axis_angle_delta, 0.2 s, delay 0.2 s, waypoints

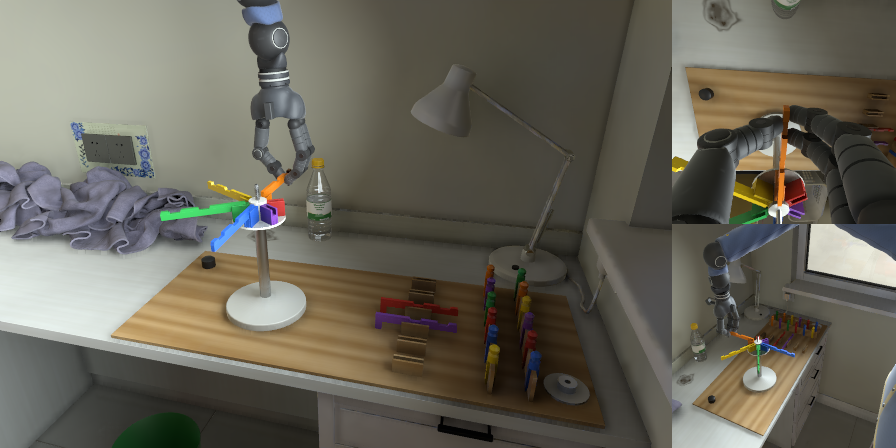R 832 -268 246, 0 -7 -100, -1 -100 7, 0, tips 0 -11 176, 15 12 177, -15 11 177. Base. Camera -56 -615 558, 88 24 -41, 25 -97 -1

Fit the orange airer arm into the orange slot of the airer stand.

position: 0.0 0.0 -0.6; rotation: 0.14 -0.99 0.00 0.7; gripper: 0.1; thumb: 0.0 2.6 -1.5; index: 0.0 -2.1 -1.0; middle: 0.0 -2.4 -1.2
base: 0.0 0.0 0.0
